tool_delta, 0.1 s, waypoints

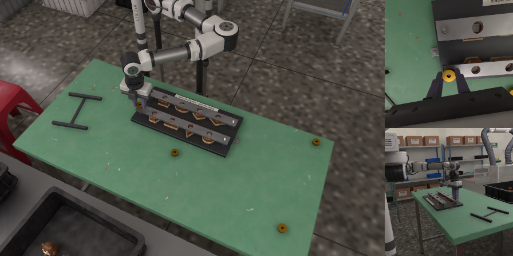R -210 956 798, 0 100 2, 96 1 -29, 28. Base. Camera 1023, 0 81 58, 100 0 0

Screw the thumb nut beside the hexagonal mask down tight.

R500500499501500559472 B500501500
